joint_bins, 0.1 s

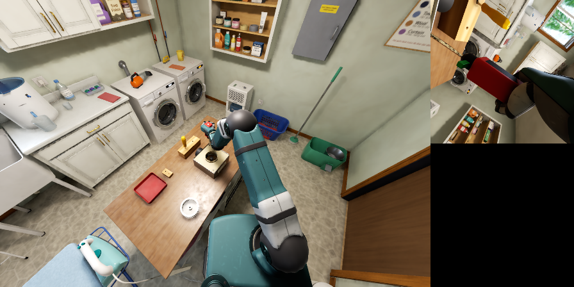R joints -23 56 98 -56 -84, 732 253 292, 95 -24 -18, 25 97 0, 0, tips 15 39 118, 22 48 110, 4 36 99. Torso joints 869. Base. Camera 17 178 955, 63 4 -78, 6 -100 0

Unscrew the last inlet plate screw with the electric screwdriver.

129 130 125 128 128 0 128 128 128 128 128 128 128 128 128 128 128 128 128
